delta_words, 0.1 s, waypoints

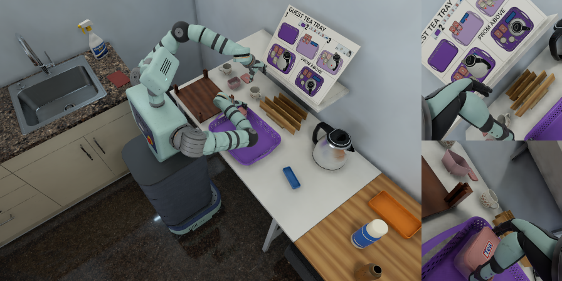R 73 1254 1047, 16 98 -8, 80 -8 59, 81, tips 13 -9 103, 17 86 105, 3 86 105. L 165 966 1035, 0 100 0, -83 0 -56, 80, tips 13 7 104, 18 -86 105, 3 -85 105. Base. Camera 1318, -6 83 56, 100 8 0

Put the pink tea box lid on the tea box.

R right 5 down 5 near 1 tipaway 0 close 12t500507502i500496501m500498500 L right 0 tipaway 0 close 1t500500500i500500500m500499500 B500501500
